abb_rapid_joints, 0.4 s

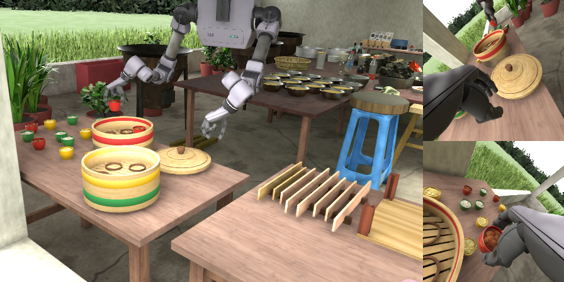R joints -10 21 115 -16 -100 81, 352 -460 196, 0 0 -100, 18 -98 0, 52, tips 15 13 124, 23 80 125, 5 80 126, -12 42 56, -28 40 51. L joints 34 -5 72 34 -102 -78, 557 130 188, -2 0 -100, -1 100 0, 32, tips 15 -23 124, 23 -71 125, 5 -70 125, -11 -40 66, -27 -38 59. Torso joints 528. Base. Camera 1968 550 711, -90 -28 -35, -31 95 5
T_ROB_R: MoveAbsJ [-9.8,21.2,115.2,-16.2,-100.2,80.9], vmax, fine, tool0;
T_ROB_R: g_MoveTo 52.3;
T_ROB_R: Set_thumb [14.7,12.8,124.4];
T_ROB_R: Set_index [23.5,80.2,125.4];
T_ROB_R: Set_middle [5.0,80.1,125.6];
T_ROB_R: Set_ring [-11.7,42.2,56.1];
T_ROB_R: Set_little [-27.7,40.1,51.1];
T_ROB_L: MoveAbsJ [34.1,-4.6,71.9,34.2,-102.4,-77.9], vmax, fine, tool0;
T_ROB_L: g_MoveTo 32.2;
T_ROB_L: Set_thumb [15.0,-23.4,124.2];
T_ROB_L: Set_index [22.6,-70.8,125.1];
T_ROB_L: Set_middle [5.0,-70.3,125.3];
T_ROB_L: Set_ring [-11.3,-40.4,65.7];
T_ROB_L: Set_little [-27.0,-37.5,59.3];
Set_torso [527.6];
Set_base [0.0,0.0,0.0];

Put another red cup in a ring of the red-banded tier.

T_ROB_R: MoveAbsJ [1.2,0.3,106.0,-36.4,-97.8,71.7], vmax, fine, tool0;
T_ROB_R: g_MoveTo 37.6;
T_ROB_R: Set_thumb [16.0,30.3,122.3];
T_ROB_R: Set_index [22.6,70.6,124.5];
T_ROB_R: Set_middle [5.0,70.5,123.2];
T_ROB_R: Set_ring [-11.6,42.2,56.0];
T_ROB_R: Set_little [-27.5,40.2,51.1];
T_ROB_L: MoveAbsJ [34.1,-4.7,71.9,34.2,-102.3,-77.8], vmax, fine, tool0;
T_ROB_L: g_MoveTo 32.5;
T_ROB_L: Set_thumb [15.1,-23.7,124.1];
T_ROB_L: Set_index [22.7,-71.3,125.1];
T_ROB_L: Set_middle [5.0,-70.9,125.1];
T_ROB_L: Set_ring [-11.5,-40.4,65.1];
T_ROB_L: Set_little [-27.2,-37.1,59.3];
Set_base [0.1,0.2,0.0];
